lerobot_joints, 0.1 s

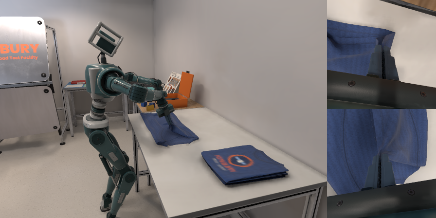R joints 79 79 -98 129 -121 67 -27, 393 -317 93, 34 -2 -94, 94 -9 34, 3. L joints 75 38 -87 92 -114 75 141, 543 172 78, 26 -2 -96, 96 -9 26, 2. Torso joints 422. Base. Camera -135 -1533 581, 35 89 -28, 93 -37 -1
{"right_j1.pos": 79.1, "right_j2.pos": 78.8, "right_j3.pos": -97.5, "right_j4.pos": 129.1, "right_j5.pos": -121.0, "right_j6.pos": 67.1, "right_j7.pos": -27.3, "right_grip.pos": 2, "left_j1.pos": 75.5, "left_j2.pos": 38.3, "left_j3.pos": -87.3, "left_j4.pos": 92.1, "left_j5.pos": -113.8, "left_j6.pos": 74.5, "left_j7.pos": 141.3, "left_grip.pos": 2, "t1.pos": 422.0, "forward.pos": 0.0, "left.pos": 0.0, "turn_left.pos": 0.0}

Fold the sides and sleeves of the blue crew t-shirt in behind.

{"right_j1.pos": 77.7, "right_j2.pos": 79.6, "right_j3.pos": -98.3, "right_j4.pos": 130.8, "right_j5.pos": -123.3, "right_j6.pos": 66.4, "right_j7.pos": -25.6, "right_grip.pos": 5, "left_j1.pos": 74.4, "left_j2.pos": 39.8, "left_j3.pos": -87.8, "left_j4.pos": 94.9, "left_j5.pos": -115.7, "left_j6.pos": 73.6, "left_j7.pos": 143.2, "left_grip.pos": 3, "t1.pos": 422.0, "forward.pos": -0.1, "left.pos": -0.1, "turn_left.pos": 0.0}
